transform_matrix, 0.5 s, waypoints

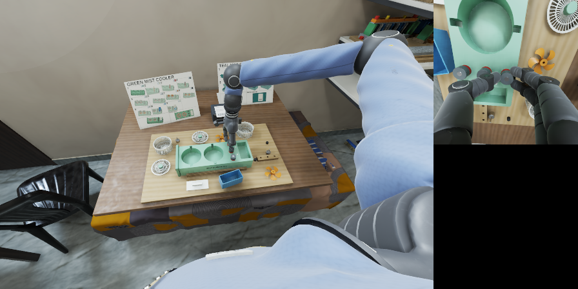R 674 -273 921, 0 0 -100, 99 -14 0, 18, tips 0 -21 176, 15 18 178, -15 21 178. Base. Head -18 50. Camera 130 -30 1596, 61 -19 -77, -30 -95 0
matrix: 0.138 0.990 -0.004 0.674 0.990 -0.138 -0.002 -0.273 -0.002 -0.004 -1.000 0.921; gripper: 0.018; thumb: 0.000 -0.021 0.176; index: 0.015 0.018 0.178; middle: -0.015 0.021 0.178
base: 0.000 0.000 0.000
head: -0.307 0.867

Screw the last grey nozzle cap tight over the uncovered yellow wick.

matrix: 0.018 1.000 0.001 0.673 1.000 -0.018 -0.004 -0.275 -0.004 0.001 -1.000 0.940; gripper: 0.021; thumb: 0.000 -0.023 0.176; index: 0.015 0.022 0.178
head: -0.309 0.867
